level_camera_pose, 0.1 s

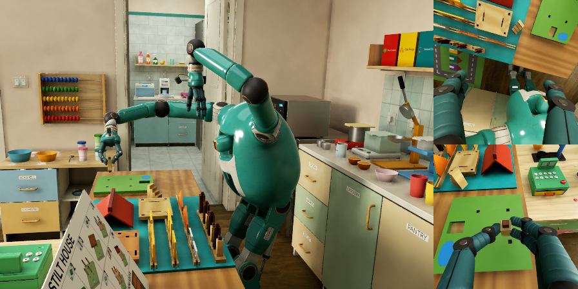R -470 460 1708, 13 70 -70, -98 -1 -19, 12, tips 0 -15 145, 12 15 146, -12 14 146. L -80 196 1518, 0 100 0, -39 0 92, 126, tips 0 75 145, 12 -74 147, -12 -74 147. Base. Camera 578, 1 21 98, 100 -3 0
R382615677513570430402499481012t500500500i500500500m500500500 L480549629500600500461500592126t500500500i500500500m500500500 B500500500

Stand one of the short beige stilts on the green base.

R379621681513570430402499481000t500522489i500484494m500481491
